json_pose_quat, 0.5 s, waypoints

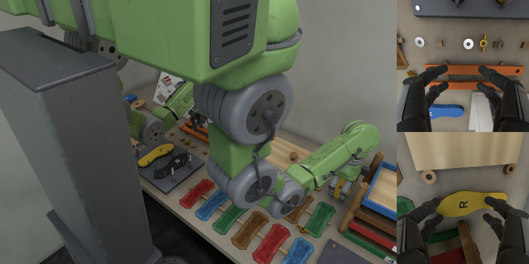R 564 -342 29, 25 -4 -97, 97 -6 25, 80, tips 18 -48 146, 18 48 147, -18 48 147, -18 -48 146. L 473 201 60, 0 0 -100, 1 100 0, 55, tips 19 35 146, 18 -35 146, -18 -36 146, -18 36 146. Base. Camera -219 -382 709, 60 54 -59, 66 -75 -1
{"right": {"position": [0.564, -0.342, 0.029], "rotation": [0.102, 0.722, 0.680, 0.079], "gripper": 0.080, "thumb": [0.018, -0.048, 0.146], "index": [0.018, 0.048, 0.147], "middle": [-0.018, 0.048, 0.147], "ring": [-0.018, -0.048, 0.146]}, "left": {"position": [0.473, 0.201, 0.060], "rotation": [0.002, -0.006, -1.000, 0.002], "gripper": 0.055, "thumb": [0.019, 0.035, 0.146], "index": [0.018, -0.035, 0.146], "middle": [-0.018, -0.036, 0.146], "ring": [-0.018, 0.036, 0.146]}, "base": [0.000, 0.000, 0.000]}

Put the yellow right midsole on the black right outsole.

{"right": {"position": [0.586, -0.332, 0.045], "rotation": [0.110, 0.722, 0.678, 0.084], "thumb": [0.018, -0.048, 0.147], "ring": [-0.018, -0.048, 0.147]}, "left": {"thumb": [0.019, 0.036, 0.146], "index": [0.018, -0.036, 0.146], "middle": [-0.018, -0.037, 0.146], "ring": [-0.018, 0.037, 0.146]}}
